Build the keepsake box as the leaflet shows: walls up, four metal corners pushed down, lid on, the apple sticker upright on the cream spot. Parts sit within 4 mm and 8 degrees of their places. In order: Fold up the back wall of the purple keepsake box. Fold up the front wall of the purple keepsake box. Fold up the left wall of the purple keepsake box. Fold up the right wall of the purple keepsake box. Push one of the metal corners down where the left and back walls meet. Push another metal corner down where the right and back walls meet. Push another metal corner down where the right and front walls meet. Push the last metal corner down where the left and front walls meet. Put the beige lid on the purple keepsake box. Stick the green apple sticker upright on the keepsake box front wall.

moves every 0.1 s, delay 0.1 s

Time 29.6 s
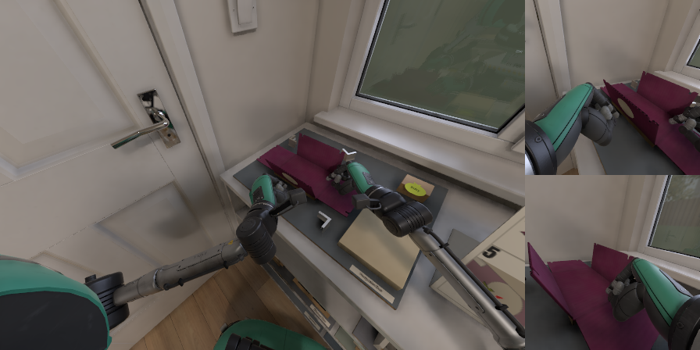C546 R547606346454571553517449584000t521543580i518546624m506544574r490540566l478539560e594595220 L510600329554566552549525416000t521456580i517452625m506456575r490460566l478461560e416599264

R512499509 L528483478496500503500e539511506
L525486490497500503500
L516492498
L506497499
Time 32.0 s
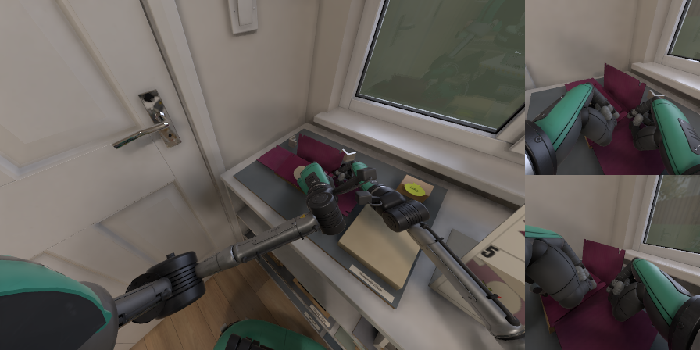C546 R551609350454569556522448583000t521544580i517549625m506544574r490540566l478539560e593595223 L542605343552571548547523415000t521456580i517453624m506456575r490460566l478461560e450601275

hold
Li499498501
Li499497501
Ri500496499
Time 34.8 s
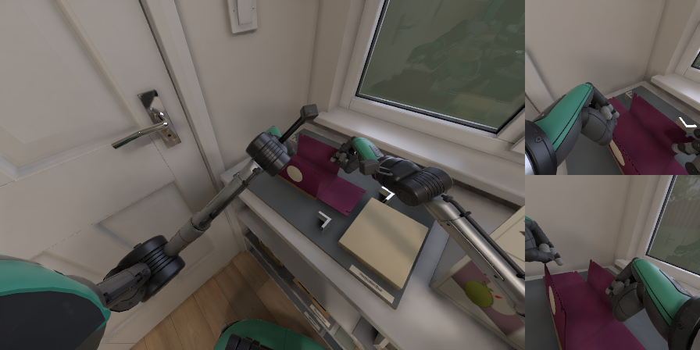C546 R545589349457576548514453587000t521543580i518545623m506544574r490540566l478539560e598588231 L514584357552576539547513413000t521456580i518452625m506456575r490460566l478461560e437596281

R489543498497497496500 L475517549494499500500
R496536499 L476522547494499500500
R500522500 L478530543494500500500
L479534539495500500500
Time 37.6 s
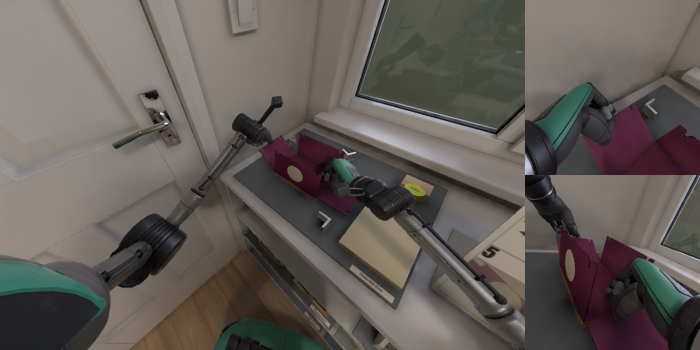C546 R540609348460581543507456590000t521544580i517548624m506544574r490540566l478539560e594592230 L503599385549583526547499412000t521456580i517453624m506456575r490460566l478461560e439589290

L530482475491503511500i500502499
L532489473490504513500e526483515
L533496473490504514500e523480516
Ri499502500 L533507473489504515500e520477516
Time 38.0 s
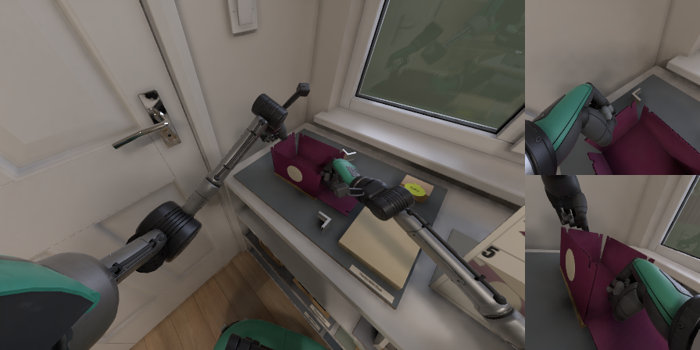C546 R540609348460581543507456590000t521544580i517550625m506544574r490540566l478539560e594592230 L514592375538591515544497410000t521456580i518455624m506456575r490460566l478461560e448584295

Ri499501500 L533516474489504515500e520477515
Ri499501500 L528525477490504514500e517480512
Ri499504501 L523531481492503511500i499497501e517488505
L515531488494502506500e512498499
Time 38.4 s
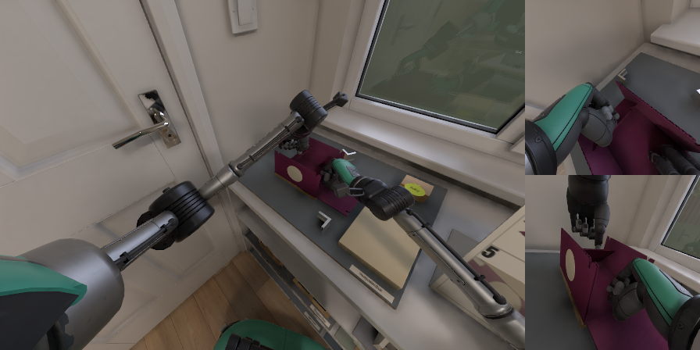C546 R539609349460581543507456590000t521544580i517551625m506544574r490540566l478539560e594592230 L526597364519598500540493409000t521456580i518455623m506456575r490460566l478461560e456576301

L509526493497501502500i500499500
Ri500498500 L504517497i499498501
Li499498501
Ri500496499 Li499498501
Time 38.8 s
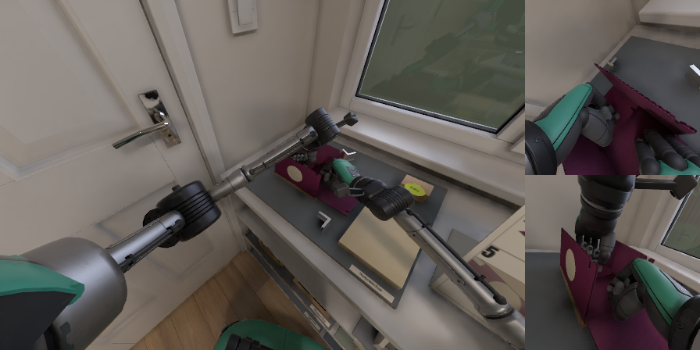C546 R540609349460581543507456590000t521544580i517552626m506544574r490540566l478539560e594592230 L529607360513599496539491408000t521456580i518455624m506456575r490460566l478461560e459576301

Ri500498499 Li499497501
Ri500497499 Li499497501
Ri500496499
Ri500497499 Li499496501
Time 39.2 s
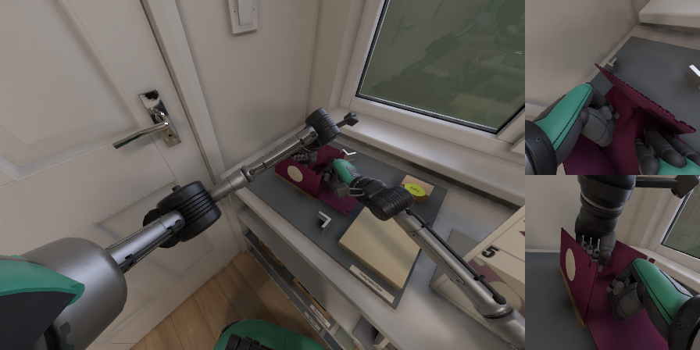C546 R540609349460581543507456590000t521544580i517550625m506544574r490540566l478539560e594592230 L530606360513599496539491408000t521456580i517454624m506456575r490460566l478461560e459576300

Ri500496499
Li499495501
Ri501495498 L500502501
L496490504500500499500
L491476509502499498500
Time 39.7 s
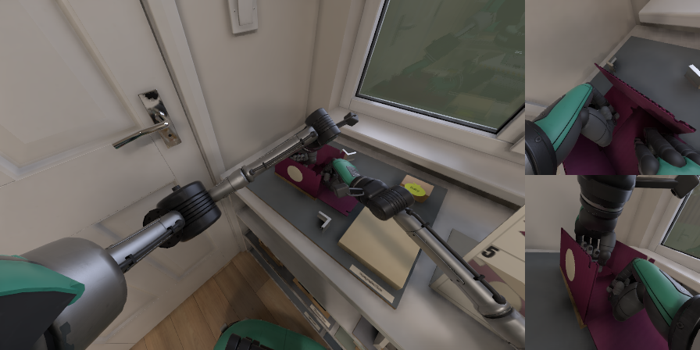C546 R540609349460581543507456590000t521544580i517549625m506544574r490540566l478539560e594592230 L530607360513599495539491408000t521456580i518454624m506456575r490460566l478461560e459576300

Ri500498499 L483465515505498493500i499494502e477488511
L477466519508497489500e466490510
L473475521509497488500i499497501
L476483521508497489500i500502499
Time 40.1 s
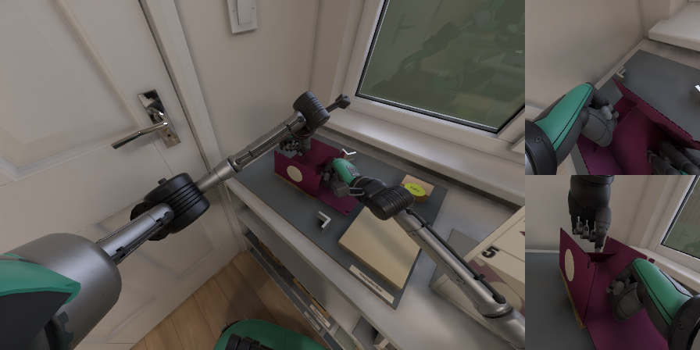C546 R539609349460581543507456590000t521544580i517547624m506544574r490540566l478539560e594592230 L524596365521598502540493409000t521456580i517449625m506456575r490460566l478461560e451573303

L481490517506498491500i501504499
R500503499 L485491513505498493500
R500495499 L489486509503499496500i500501500
R500487499i500499500 L492482507
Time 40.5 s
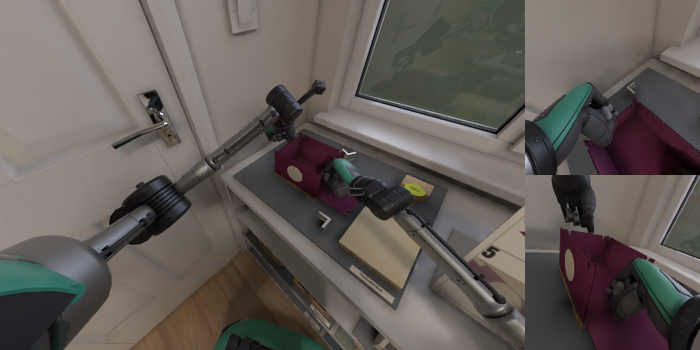C546 R540609349460581543507456590000t521544580i517547624m506544574r490540566l478539560e594592230 L516590372534593511543496410000t521456580i517452625m506456575r490460566l478461560e442574303

R500486499i500499500 L496485504
Ri500501500 L499494501500500500500
Ri500502501
hold
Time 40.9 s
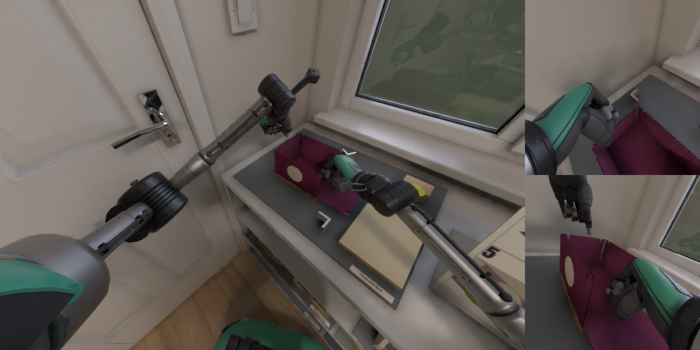C546 R540605348461582542507457590000t521544580i518545623m506544574r490540566l478539560e594591231 L514585374535593513543496410000t521456580i517452625m506456575r490460566l478461560e441572304

hold
R500500500 Le504505497
Le513515492
Le522522486
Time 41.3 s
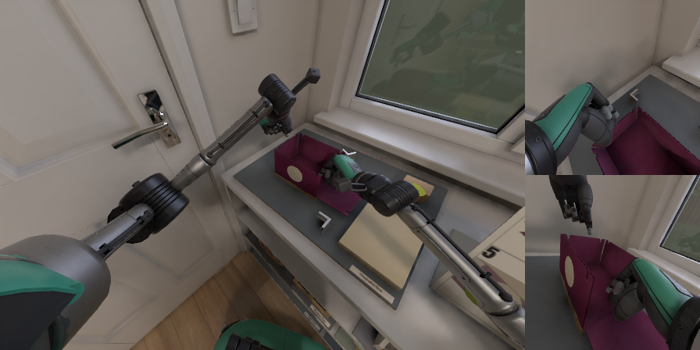C546 R540605348461582542507457590000t521544580i518548624m506544574r490540566l478539560e595591231 L515585374535593513543496410000t521456580i517452625m506456575r490460566l478461560e442573303

Le528524483
Le530521481
L500501499e532519480
Le534516479
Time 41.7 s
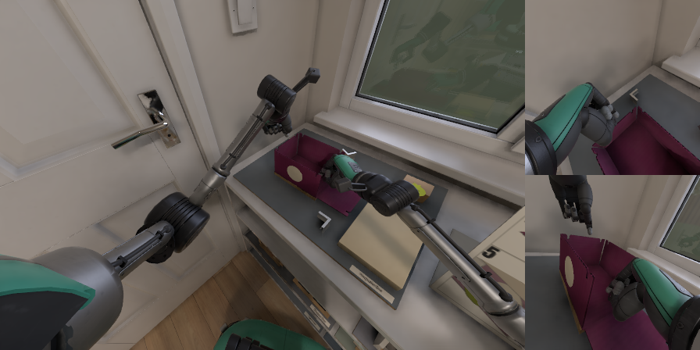C546 R540605348461582542507457590000t521544580i518548624m506544574r490540566l478539560e594591231 L514585374535593512543496410000t521456580i517452625m506456575r490460566l478461560e452582297

L500501499e531512481
L500501500e519507489
hold
hold
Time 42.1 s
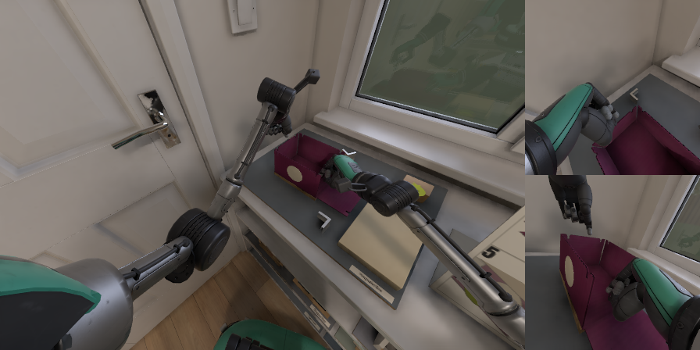C546 R539605348460582542507457590000t521544580i518548624m506544574r490540566l478539560e594591231 L514585374535593513543496410000t521456580i517452625m506456575r490460566l478461560e463586290

hold
hold
R506499490499505501500 L501496499501506502500e491497505
R513498480498510502500 L502492499503512504500e482495510
R518497471497514502500 L502490498504516506500e474492513
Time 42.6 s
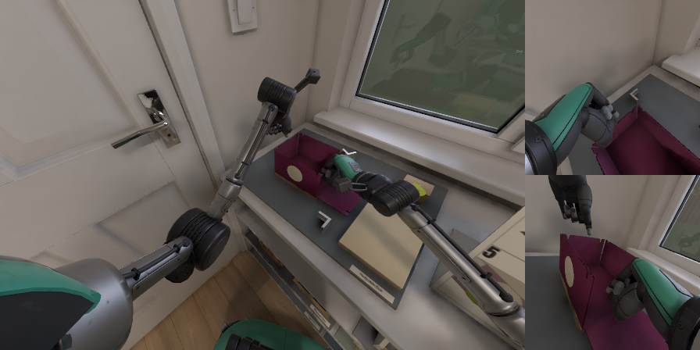C546 R540605347461582543509457590000t521544580i518548624m506544574r490540566l478539560e594592229 L514585374535593512541497409000t521456580i517452625m506456575r490460566l478461560e462586291

R520496468496517502500 L503493497504518506500e470491514
R520496469496518502500 L504494497505519506500e471490513
R519497472495518502500 L504495497504519506500e479493508
R517498477495518502500 L504495497504519506500
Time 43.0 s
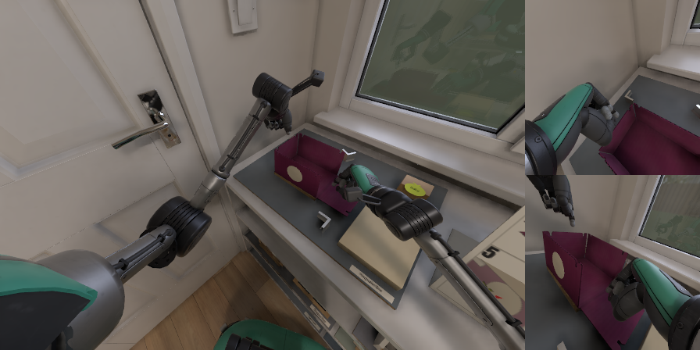C546 R548604336468582547530462587000t521544580i518548624m506544574r490540566l478539560e593596217 L516582374529595510518505402000t521456580i517452625m506456575r490460566l478461560e451583296

R515498480496519503500 L504496497504519506500
R512498483496519503500 L504497496505519506500
R511498486495518502500 L504497496505518506500
R510498490495518502500 L505498496504518506500
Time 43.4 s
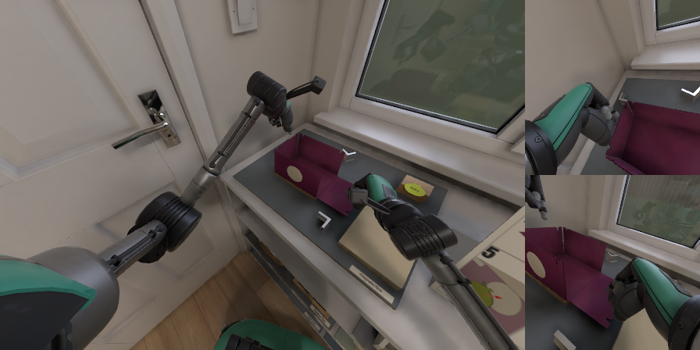C546 R555603327476584549552468579000t521544580i518548624m506544574r490540566l478539560e587600210 L517581372523597509491512401000t521456580i517452625m506456575r490460566l478461560e447581298

R509499492495519502500 L505498496504519506500
R507499494496519503500 L505499496505519506500
R506499496496518502500 L505499496505519506500
R505500497495518502500e482506516 L505499496504518507500
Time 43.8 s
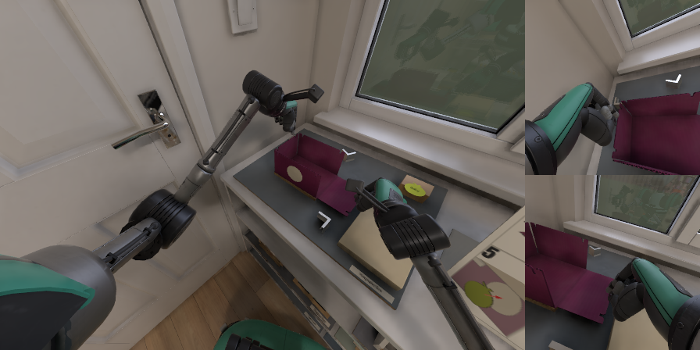C546 R559602324486586549572475565000t521544580i518548624m506544574r490540566l478539560e579604212 L519580371517598510465516408000t521456580i517452625m506456575r490460566l478461560e444580299

R505500497495518502500 L504499496504518507500
R505502497496518503500 L505501496505519506500
R505504498496518503500 L504502496505519506500
R503506499496515502500 L504501496504519506500
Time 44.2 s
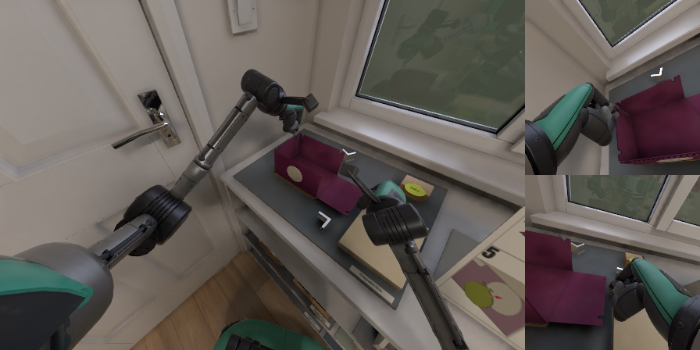C546 R562603323494588547586481547000t521544580i518548624m506544574r490540566l478539560e572606218 L521580369511599513441517421000t521456580i517452625m506456575r490460566l478461560e442578300

R501506500497511501500 L504501496504518506500
R500505499498507500500 L504502496504518506500
L504503496505519507500
L504503496505519507500
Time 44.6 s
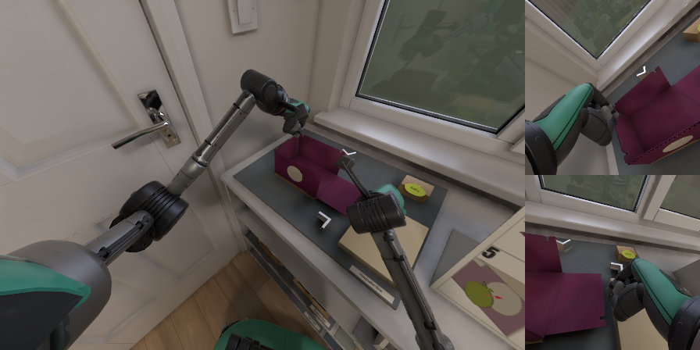C546 R563605322500590544593484532000t521544580i518548624m506544574r490540566l478539560e566607222 L522581368506598517422515440000t521456580i517452625m506456575r490460566l478461560e441576301

L504503497504519506500
L503504497504518506500
L503504497504518506500
L503504496504518507500
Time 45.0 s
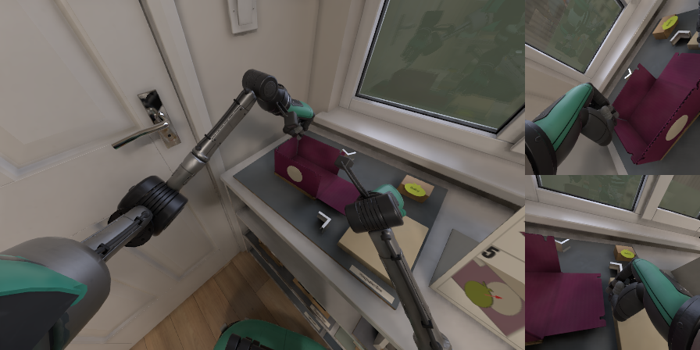C546 R563605322501590544594484532000t521544580i518548624m506544574r490540566l478539560e566607222 L523583367502598522407510463000t521456580i517452625m506456575r490460566l478461560e441574303

L503503496504518506500
L503503497504515505500
R500500500 L502502498503510503500
L501501499501505502500
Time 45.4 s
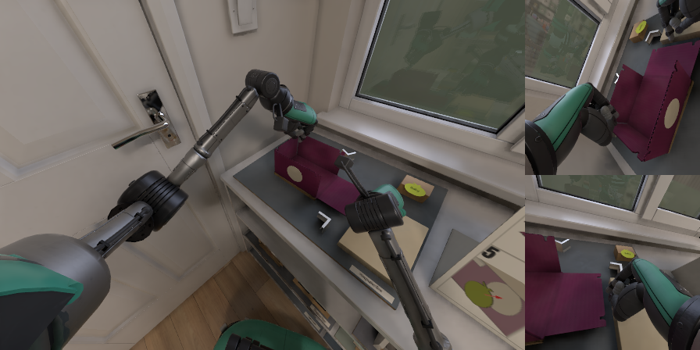C546 R563605322500590544593484532000t521544580i518548624m506544574r490540566l478539560e566607222 L524584366500596528401504487000t521456580i517452625m506456575r490460566l478461560e441572304

hold
hold
L500514499
L500528499500501500500
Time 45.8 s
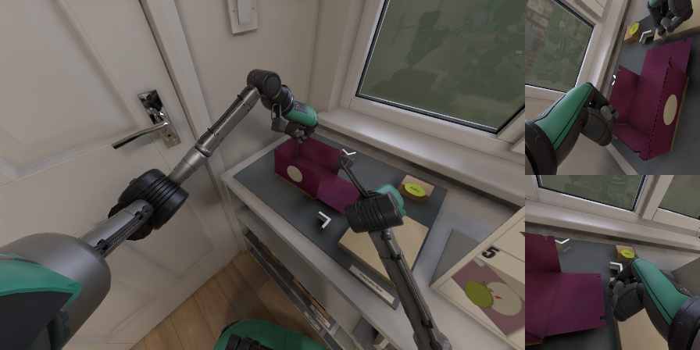C546 R563605322500590544593484532000t521544580i518548624m506544574r490540566l478539560e566607222 L525584365499596529400502492000t521456580i517452625m506456575r490460566l478461560e442571304

L500539499
R500501500 L500538500500501501500
R500506500500500501500 L500539500500501501500
R501513501 L500536500
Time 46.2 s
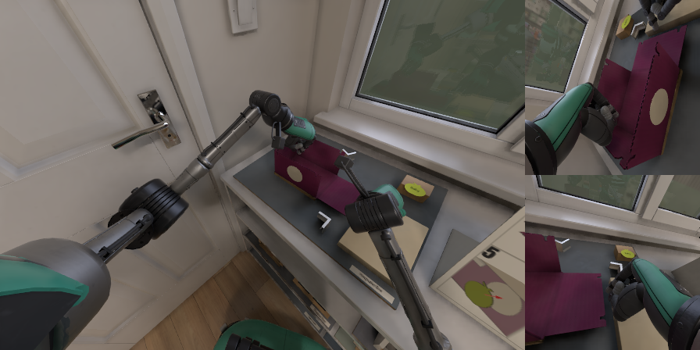C546 R563605322500590544593484532000t521544580i518548624m506544574r490540566l478539560e566607222 L525597365499596528400501493000t521456580i517452625m506456575r490460566l478461560e441576301

R501516501 L500529500500501500500
R500515501e504500494 L500520500
R498509502e506499500 L500510499
R496503504e506498505
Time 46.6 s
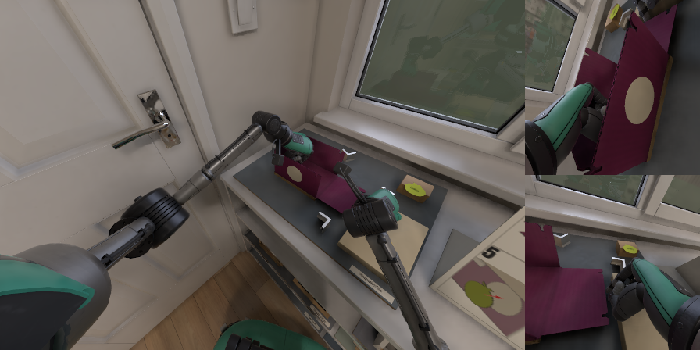C546 R563611323500590543594485532000t521544580i518548624m506544574r490540566l478539560e566607220 L525609365500596528400501494000t521456580i517453624m506456575r490460566l478461560e441580299

R496499505e503499506
R497497504e502499506
R498490503e505498509
R497484503i500499500e505497512 L499506499i500498501
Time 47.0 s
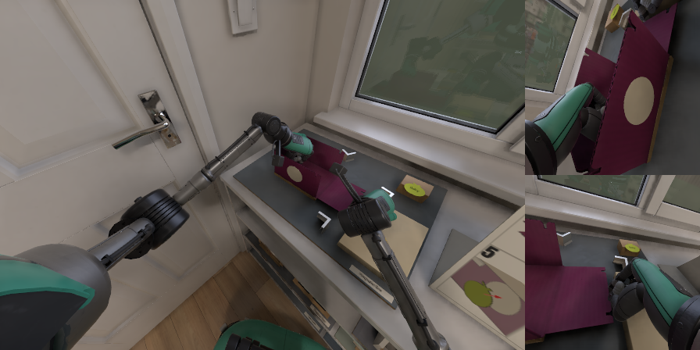C546 R562611324500590543594485532000t521544580i517549625m506544574r490540566l478539560e568606222 L525609365500596529400502494000t521456580i517453624m506456575r490460566l478461560e440580299

R496480505
R495479506
R493476508 Li500497501
R490474511500499501500i500498499
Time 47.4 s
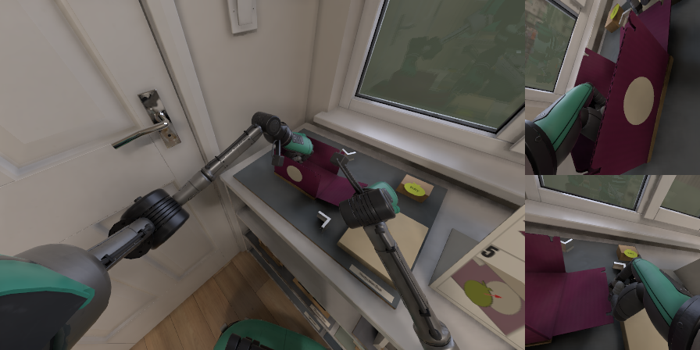C546 R561604325500590543594485532000t521544580i517549625m506544574r490540566l478539560e569605227 L525609366500596529400502494000t521456580i517453624m506456575r490460566l478461560e440580299

R486473515499498502500
R482475520497498503500 Li499497501
R477478525496497504500 Li499496501
R474483528495496505500
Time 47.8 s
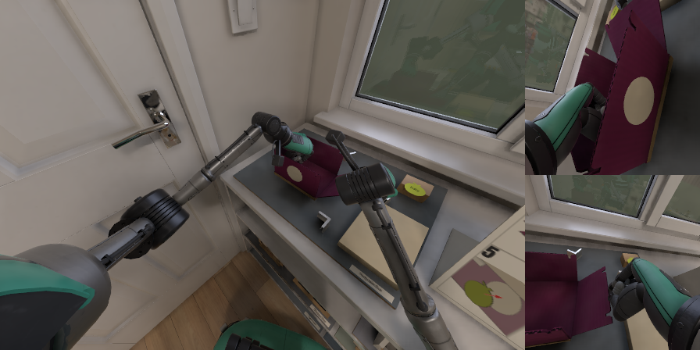C546 R556594330497591542594488533000t521544580i518546624m506544574r490540566l478539560e564602237 L525609365500596529400502494000t521456580i517453624m506456575r490460566l478461560e440580299

R472490530495496506500e485482535
R472497531494495507500e495479533 Li499495502
R472507531494495508500i499502501e502478529
R473516531494495508500e504480524
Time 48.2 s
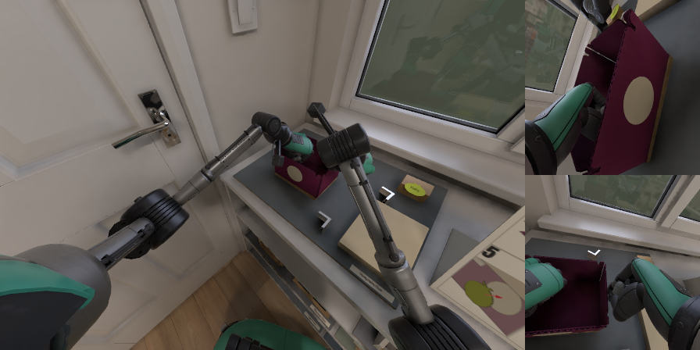C546 R545590341488593535592497539000t521544580i518545624m506544574r490540566l478539560e558595252 L525609365500596529400502494000t521456580i517453624m506456575r490460566l478461560e440580299

R476525527495496507500i499503501e505484518 Li499497501
R480531523495496506500i499503501e506488512 Li500498501
R487531516i499503501e504495505
R493527509499499503500 Li499496501
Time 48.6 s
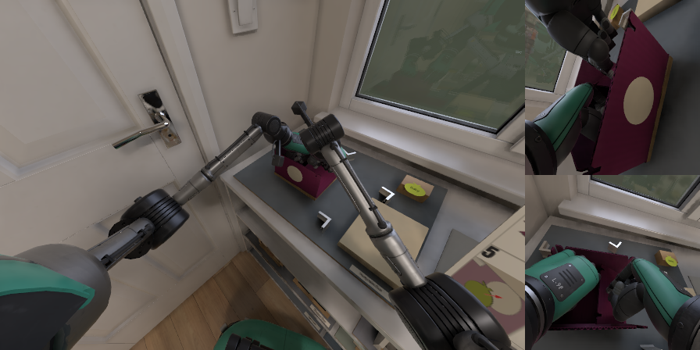C546 R534599352478594526589509544000t521544580i517547624m506544574r490540566l478539560e560588260 L525609365500596529400502494000t521456580i517452624m506456575r490460566l478461560e441580299

R498517503
R500507501
Li499495502
R500503501 Li499494502
